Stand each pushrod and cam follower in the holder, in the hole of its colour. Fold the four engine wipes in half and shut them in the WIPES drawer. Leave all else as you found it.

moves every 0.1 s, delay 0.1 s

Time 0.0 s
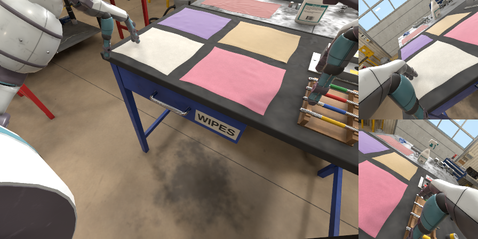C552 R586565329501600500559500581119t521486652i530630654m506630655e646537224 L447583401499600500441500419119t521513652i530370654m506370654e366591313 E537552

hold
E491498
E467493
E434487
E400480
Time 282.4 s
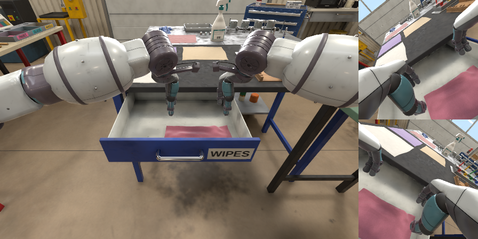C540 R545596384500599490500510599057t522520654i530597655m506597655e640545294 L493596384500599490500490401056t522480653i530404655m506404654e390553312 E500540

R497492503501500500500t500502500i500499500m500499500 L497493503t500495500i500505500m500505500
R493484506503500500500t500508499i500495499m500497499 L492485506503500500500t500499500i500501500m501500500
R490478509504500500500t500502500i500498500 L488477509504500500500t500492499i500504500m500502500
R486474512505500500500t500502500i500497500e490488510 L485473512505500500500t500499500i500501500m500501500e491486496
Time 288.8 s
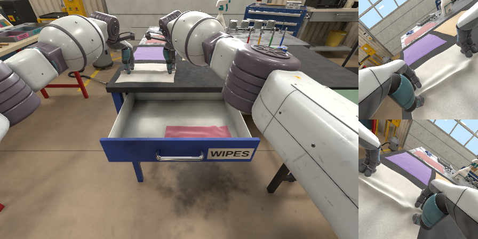C540 R489590458500600501499499600019t522540652i530578654m506580653e541540328 L435591458501600501500501400023t522464652i530421654m506419653e409546321 E500540

Ri500496499 Lm500501501
Rt501510497i499493498m500496499 Lt501489498i500506499m500503500
Rt502519494i499487496m500494498 Lt502480494i500512496m500507498
Rt502524492i499485495m501493498 Lt502475492i500515495m500509497
Ri500489496m501494498 Lt502481493i500512495m500508497
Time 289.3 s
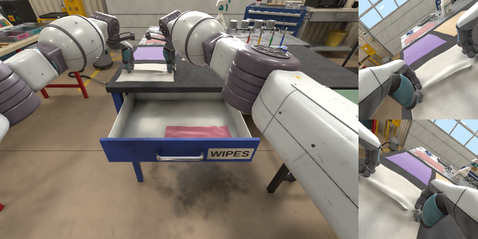C540 R489591458500600501499499600002t523551649i529570651m506575652e541540328 L435591458501600501500501400000t523448648i530430651m506425652e409546321 E500540

Rt502515494i500490497m500495499 Lt501488496i500509497m500506499
Rt502515494i500489497m500496499 Li500509498
Rt501516494i500488496m500496499 Lt501491497i500510497m500504500
Ri500487496m500495499 Lt501489496i499511496m500504499
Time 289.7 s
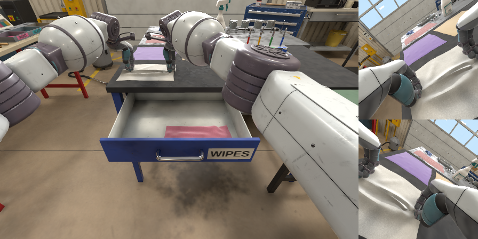C540 R489590458500600501499499600000t523551650i529570652m506572652e541540328 L435591458501600501500501400000t523444647i530431652m506430651e408546321 E500540

Rt501517493 Li499512496m500505499
Rt502518493i499486495m500495499 Lt502488496i499513496
Ri499486495m500495499 Lt502488495m500504499
R500502500 L499502500t502486495i500514495m500504499
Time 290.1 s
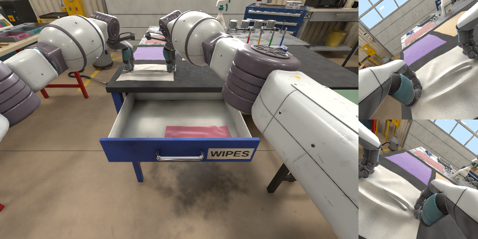C540 R489590458500600501499499600000t523551650i529570653m506571652e541540328 L435591458501600501500501400000t522443648i530431653m506433651e408546321 E500540

Rt502520492i500485495m500494498 Li500515494
Lm501503499
Ri500484495m501494498 Lt502485494i499516494m501504499
R499502500t502521491i500484494m501494498
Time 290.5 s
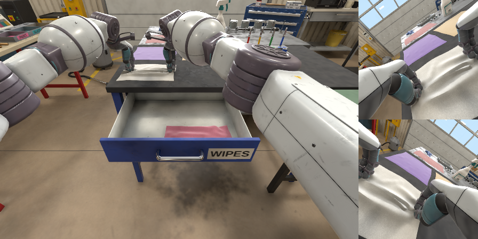C540 R489590458500600501499499600000t523551651i530570653m505570653e542540328 L435591458501600501500501400000t522443649i531432653m506435651e408546321 E500540

Rt502522491
Ri499484494m500494498 L499502501t502484493i498517493m500504498
Ri498484493
Rt501523490m500493497
Ri499483493 Lt503484493m500504499
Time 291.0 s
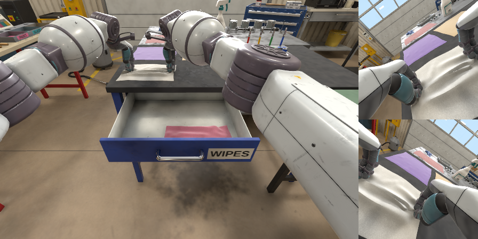C540 R489590458500600501499499600000t523551651i529569654m506569653e541540328 L435591458501600501500501400000t522443649i530432654m506436651e408546321 E500540

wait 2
Lt503483493
hold
R500501501 L500501500i499518493
R499499501 L500499500m500504498
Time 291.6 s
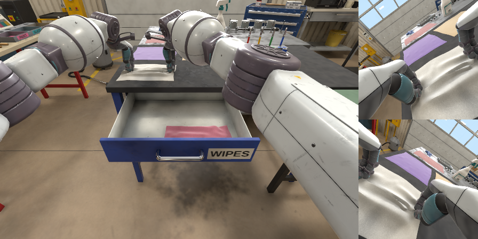C540 R489590458500600501499499600000t522551651i529569654m505568653e541540328 L435591458501600501500501400000t521442650i530432654m506437652e408546321 E500540

R498496500 L501496501t503483492
R498494500 L501493501
R499492500t503524490 L502491500t504482492i500519492
R499491499 L502490500
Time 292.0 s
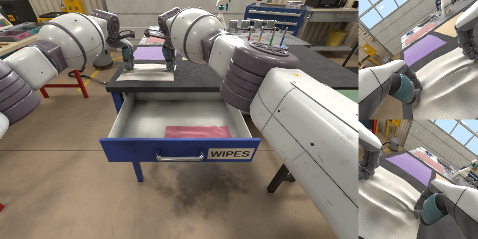C540 R488588458500600500499500600000t522551651i529569654m505568653e540539328 L435589458501600501500501400000t521443650i530432654m506438651e409545321 E500540

R499493499 L502491500t503482492i499519492
R500495500 L501493500
Ri500482493
hold
